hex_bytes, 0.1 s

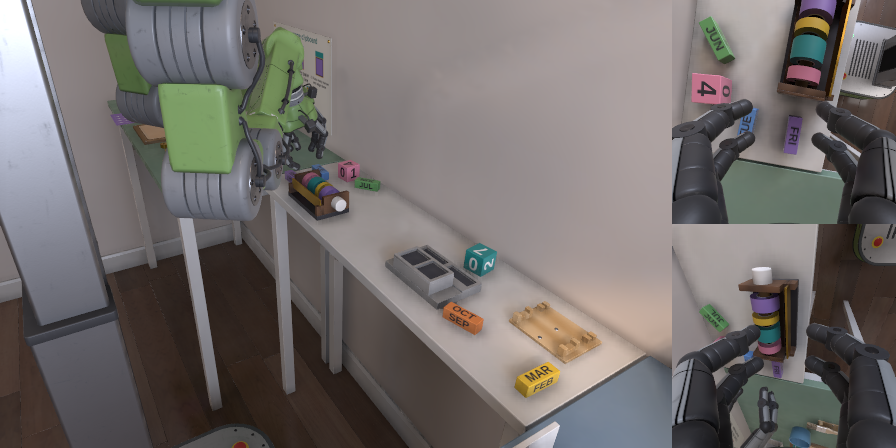R -73 426 1076, 14 95 27, -84 26 -48, 44, tips 18 -30 147, 18 30 147, -18 30 146, -18 -30 146. L -79 462 1262, 22 94 -27, -77 0 -64, 60, tips 18 38 146, 18 -38 147, -18 -38 147, -18 38 147. Base. Camera 586, 0 49 87, 100 -1 0

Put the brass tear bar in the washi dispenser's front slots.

800800800800800800A5E80080080080080080080080080080080080080080080080080080084B800800800800800800800800800800800800800800800
